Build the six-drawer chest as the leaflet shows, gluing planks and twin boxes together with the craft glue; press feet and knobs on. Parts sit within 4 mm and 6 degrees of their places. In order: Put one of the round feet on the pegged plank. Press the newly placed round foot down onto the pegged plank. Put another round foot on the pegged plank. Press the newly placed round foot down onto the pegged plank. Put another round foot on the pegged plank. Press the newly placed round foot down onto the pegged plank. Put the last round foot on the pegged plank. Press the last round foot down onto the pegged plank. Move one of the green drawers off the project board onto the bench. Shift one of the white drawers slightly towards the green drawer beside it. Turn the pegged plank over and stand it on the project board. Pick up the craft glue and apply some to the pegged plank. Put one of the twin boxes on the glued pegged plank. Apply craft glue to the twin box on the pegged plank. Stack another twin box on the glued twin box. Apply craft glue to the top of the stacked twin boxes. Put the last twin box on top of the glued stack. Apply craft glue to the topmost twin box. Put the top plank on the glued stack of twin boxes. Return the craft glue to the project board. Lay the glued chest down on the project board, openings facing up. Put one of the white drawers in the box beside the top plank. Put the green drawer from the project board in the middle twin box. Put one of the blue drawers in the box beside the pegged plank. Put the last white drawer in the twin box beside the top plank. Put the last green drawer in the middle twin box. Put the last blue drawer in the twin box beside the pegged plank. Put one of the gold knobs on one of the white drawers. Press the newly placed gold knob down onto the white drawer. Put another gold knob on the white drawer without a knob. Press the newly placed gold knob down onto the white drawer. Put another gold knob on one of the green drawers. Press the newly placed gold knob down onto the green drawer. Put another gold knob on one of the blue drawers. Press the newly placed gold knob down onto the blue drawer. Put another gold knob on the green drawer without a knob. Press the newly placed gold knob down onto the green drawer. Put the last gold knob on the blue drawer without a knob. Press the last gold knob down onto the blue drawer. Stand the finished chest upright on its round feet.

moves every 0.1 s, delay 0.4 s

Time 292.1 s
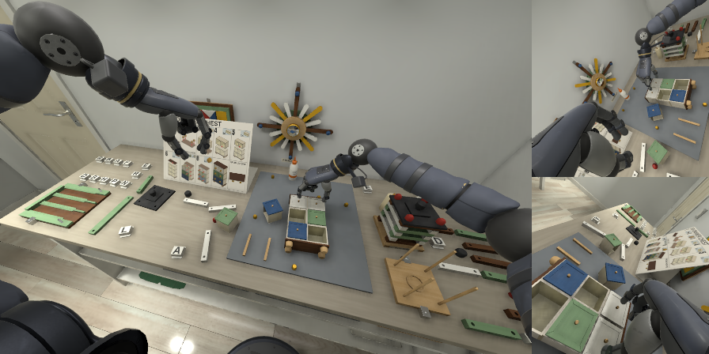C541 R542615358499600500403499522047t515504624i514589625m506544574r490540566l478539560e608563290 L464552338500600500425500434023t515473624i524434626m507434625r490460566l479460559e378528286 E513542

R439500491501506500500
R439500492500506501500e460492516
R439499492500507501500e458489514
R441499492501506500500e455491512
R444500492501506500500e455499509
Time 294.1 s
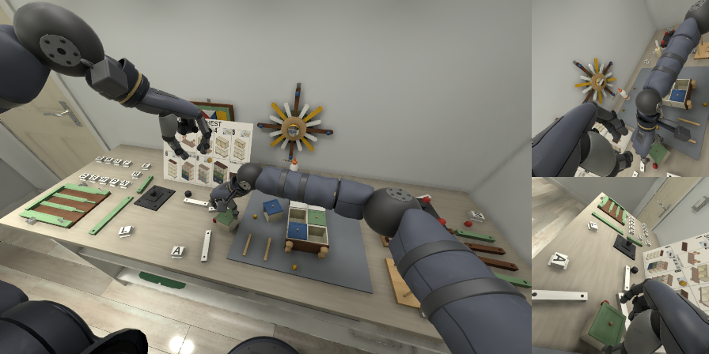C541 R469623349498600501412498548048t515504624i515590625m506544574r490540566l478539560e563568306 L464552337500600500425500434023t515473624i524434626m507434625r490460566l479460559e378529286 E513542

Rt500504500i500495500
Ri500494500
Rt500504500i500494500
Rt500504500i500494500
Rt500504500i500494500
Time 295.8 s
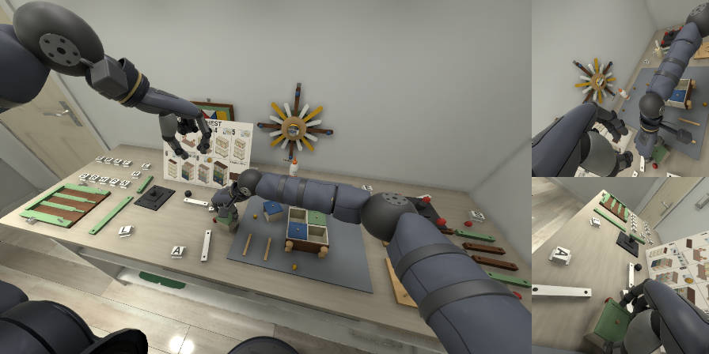C541 R469627349498600501412498548037t515510624i515580625m506544569r490540561l479539556e563570305 L464552338500600500425500434023t515473624i524434626m507434625r490460566l479460559e378528286 E513542

R505477499
R514473499501498499500m500501498r500501499l500501499
R522475498501496498500
R530477498501495497500
R535478498501495497500r499501499l500501499e530484497
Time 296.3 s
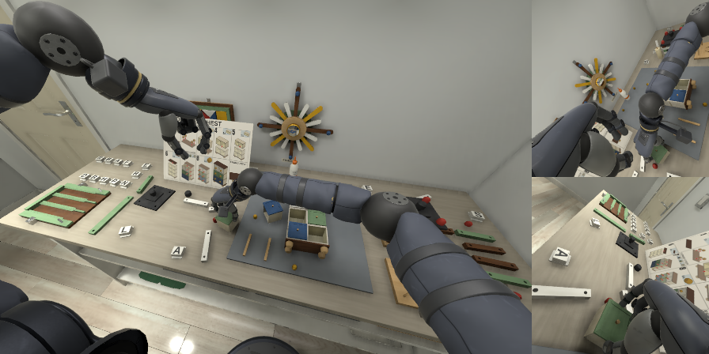C541 R469625349499600501412498548037t515510625i515580625m506544565r490541557l479540553e564569305 L464552337500600500425500434023t515473624i524434626m507434625r490460566l479460559e378528286 E513542

R537480499501495496500
R536483498501495496500
R534486498500495497500
R533487498500495497500
R533489498501495497500
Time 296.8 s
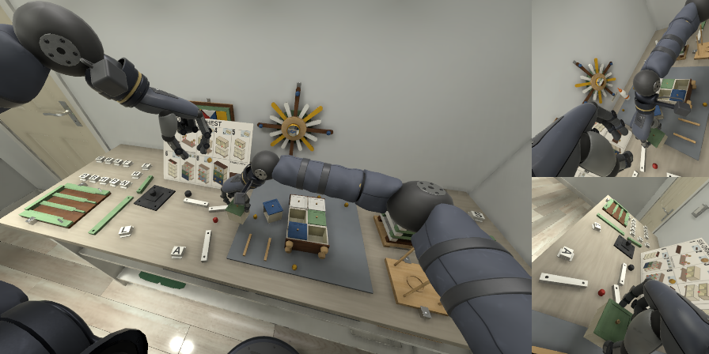C541 R482612349502600503409501542037t515510625i515580625m506545563r490542556l478541551e576561305 L464552338500600500425500434023t515473624i524434626m507434625r490460566l479460559e378529286 E513542

R535491498501495497500e524492491
R537493498501494496500
R538495498501494496500
R538497498501494497500
R539500498501494496500
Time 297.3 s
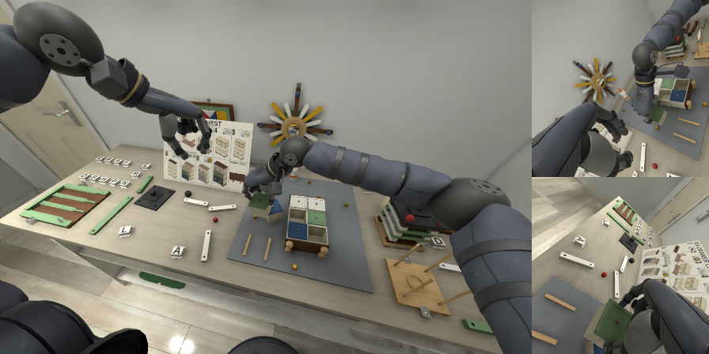C541 R501605348508600506406505533037t515510625i515580625m506545563r490542556l478542551e590557301 L464552337500600500425500434023t515473624i524434626m507434625r490460566l479460559e378529286 E513542

R535503498501495496500
R529508499501496497500e516502489
R517514499e511504492
R507517499
R501512500
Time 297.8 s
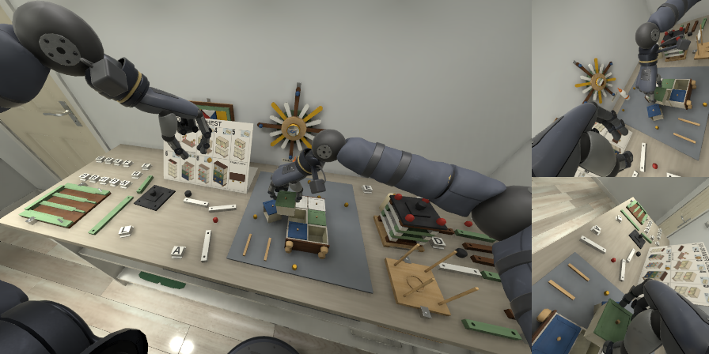C541 R521602346513599509403511523037t515510625i515580625m506545563r490542556l478542551e604556294 L464552338500600500425500434023t515473624i524434626m507434625r490460566l479460559e378528286 E513542

hold
hold
hold
hold
R500502500500499500500
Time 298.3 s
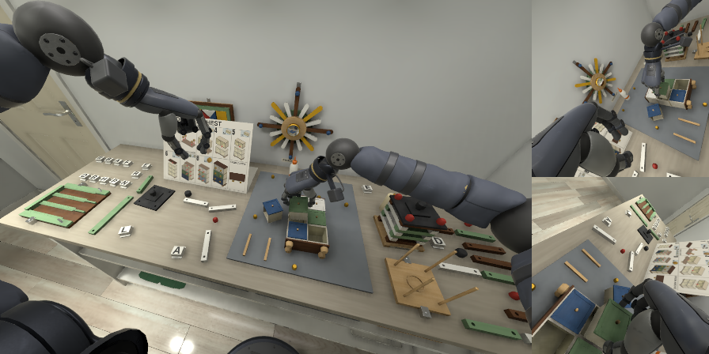C541 R530608346516598510403513520037t515510625i515580625m506545563r490542556l478542551e608558290 L464552337500600500425500434023t515473624i524434626m507434625r490460566l479460559e378528286 E513542

R500504499
R498505498499500501500
R497503498498500502500
R498503499498500503500
R501504501497500504500
